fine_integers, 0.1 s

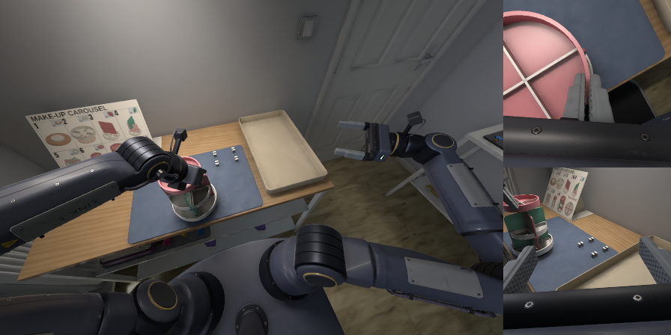R 323 -406 324, 61 78 -13, 79 -61 6, 110. L 367 51 242, 35 -24 -91, -57 -82 0, 4. Base. Camera 40 -24 689, 56 -18 -81, -30 -95 0
32286,-40554,32369,-17993,-9425,-16222,11000,36691,5115,24206,28128,-8755,6242,423,0,0,0

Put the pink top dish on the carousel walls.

32300,-40554,32364,-18005,-9435,-16224,11000,36772,5472,24223,28232,-8706,6266,48,2,2,2
